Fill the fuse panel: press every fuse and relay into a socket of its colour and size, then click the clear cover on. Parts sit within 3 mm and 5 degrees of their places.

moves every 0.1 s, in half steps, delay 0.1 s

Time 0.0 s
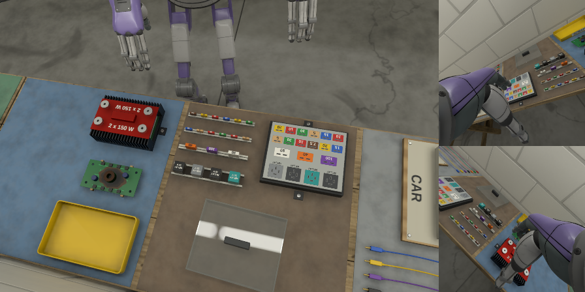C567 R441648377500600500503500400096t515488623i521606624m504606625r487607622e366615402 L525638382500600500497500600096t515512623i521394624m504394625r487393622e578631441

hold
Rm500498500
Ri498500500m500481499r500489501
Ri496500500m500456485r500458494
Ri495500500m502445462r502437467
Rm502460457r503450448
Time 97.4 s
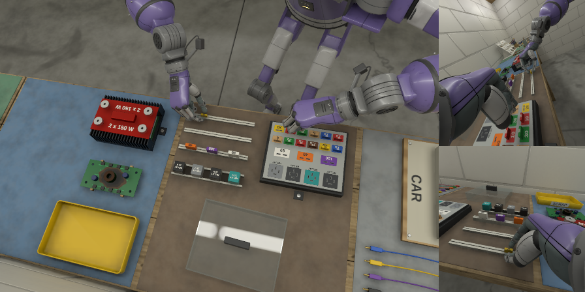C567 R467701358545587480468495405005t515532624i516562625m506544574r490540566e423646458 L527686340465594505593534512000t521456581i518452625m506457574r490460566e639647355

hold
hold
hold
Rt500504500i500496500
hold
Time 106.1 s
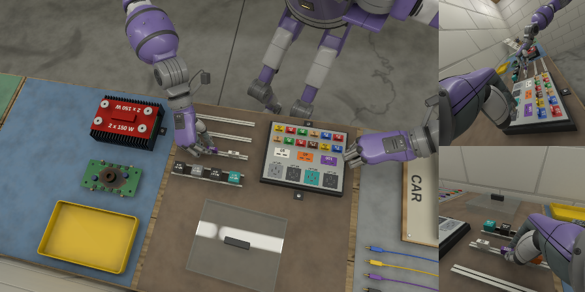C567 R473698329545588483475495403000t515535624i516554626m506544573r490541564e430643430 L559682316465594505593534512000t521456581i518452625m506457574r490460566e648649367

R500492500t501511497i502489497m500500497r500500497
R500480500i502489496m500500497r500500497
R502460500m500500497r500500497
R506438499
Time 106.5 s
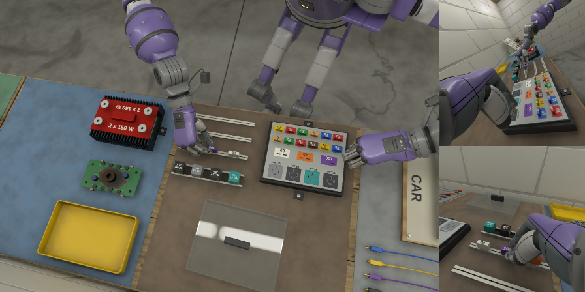C567 R473696329545588484475495403000t515535624i517555626m506544569r490541561e430642430 L558682316465594505593534512000t521456581i518452625m506457574r490460566e648649367

R528432497m500500497r500501497
R561444492
R589468485m500500497r500501498e529468453
R603486481
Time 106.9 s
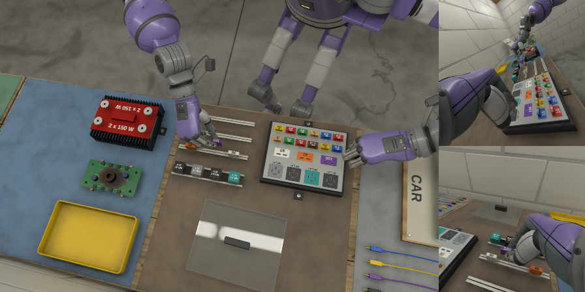C567 R480683329545588483475494403000t515535624i517554626m507544566r490542558e431636428 L558682316465594505593534512000t521456581i518452625m506457574r490460566e648649367

R607496483m500501498r500501499
R607502485
R609500483500502500500 L500500500
R607500483e558492436
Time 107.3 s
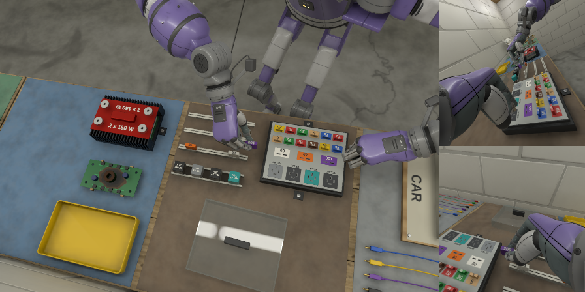C567 R502682325545588484475495403000t515535624i517554626m507545564r490543556e440632415 L558682316465594505593534512000t521456581i518452625m506457574r490460566e648649367

R607500483e564492437
R607500483e566496441
R607500483e572502442
R609502483e577504446
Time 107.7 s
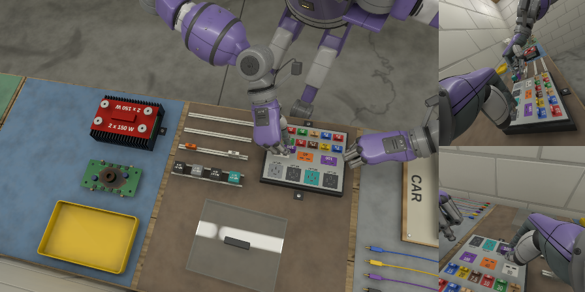C567 R528682321544588484474495404000t515535624i517554626m507545563r490543556e457631399 L559682316465594505593534512000t521456581i518452625m506457574r490460566e648649367

R595510484e572508454
R575522488e556530462
R552534493e533552474
R522536496e509564487
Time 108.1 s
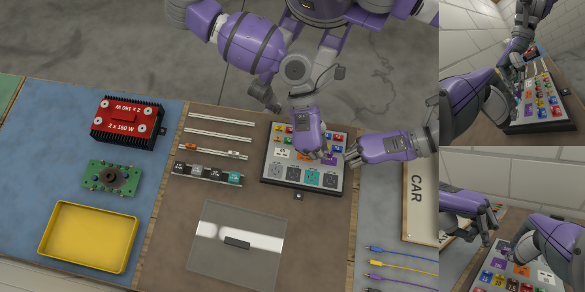C567 R546684318544588484474495404000t515535624i517554626m507545563r490543556e468634392 L559682316465594505593534512000t521456581i518452625m506457574r490460566e648649367

R502524498e498546496
R498510500
R500502502498500500500t502511497m500500499r500501499
hold
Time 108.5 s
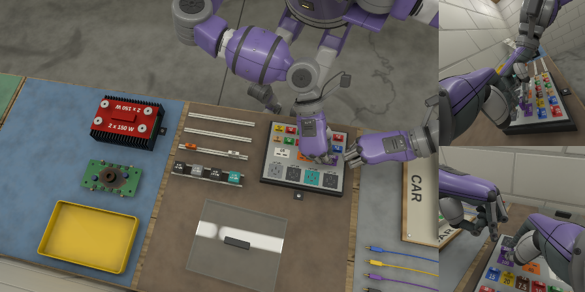C567 R548689318544588483474495404000t515535624i517554626m507545563r490543556e470643390 L558682316465594505593534512000t521456581i518452625m506457574r490460566e648649367

hold
R498500496508504497500e504514498 L484508504
R498502496514508495500e508524495 L471516507
R498506498512506497500 L471520507
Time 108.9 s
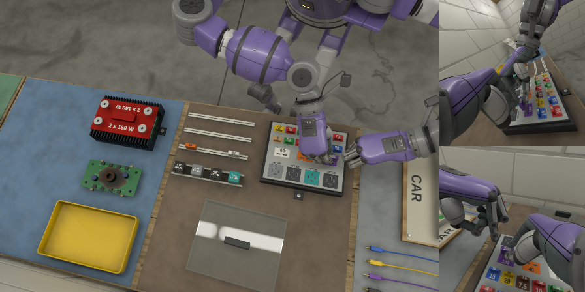C567 R549689318545588484473496404000t515535624i517554626m507545563r490544555e470644390 L557682316465594505593534513000t521456581i518452625m506457574r490460566e648649366

R500506498 L480520504
R500504498500502500500 L492518501
R500506500 L498516500
R500506502 L500514500
